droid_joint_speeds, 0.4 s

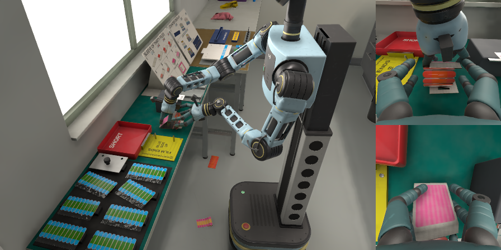R joints 47 5 -52 69 20 -94 133, 571 -77 834, 26 -19 -95, -3 -98 19, 40, tips 19 -28 131, 19 28 131, -19 28 131, -19 -28 131. L joints 8 4 -56 97 -51 -57 156, 501 -48 872, 93 -11 -34, -12 -99 1, 86, tips 19 51 131, 19 -51 131, -19 -51 131, -19 51 131. Torso joints 712. Base. Camera 335 1083 1675, 9 -79 -60, -100 -8 -3

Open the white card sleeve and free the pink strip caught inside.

[0.00, 0.00, 0.00, 0.00, 0.00, 0.00, 0.00, 0.64, 0.000, 0.000, 0.000, 0.000, 0.000, 0.000, 0.000, 0.000, 0.000, 0.000, 0.000, 0.000, 0.00, 0.00, 0.00, 0.00, 0.00, 0.00, 0.00, 0.23, 0.000, 0.000, 0.000, 0.000, 0.000, 0.000, 0.000, 0.000, 0.000, 0.000, 0.000, 0.000, 0.000, 0.000, 0.000, 0.000]
